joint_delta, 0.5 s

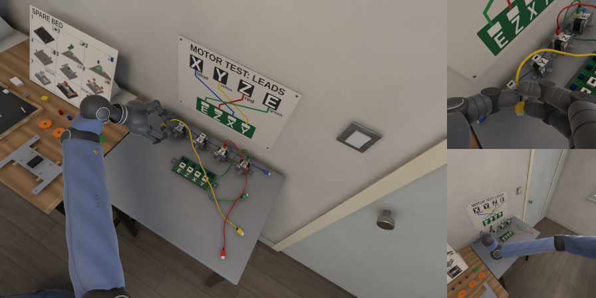R joints 36 21 -58 88 58 -81 143, 937 -197 138, 64 -38 -66, -72 -59 -36, 1, tips 0 -14 159, 15 4 160, -15 14 160. Torso joints 944. Base. Camera 493 -522 838, 54 12 -83, 43 -89 15

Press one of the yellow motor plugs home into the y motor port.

R450613499502306846496499t500504498i500498499m500495498 B500500500
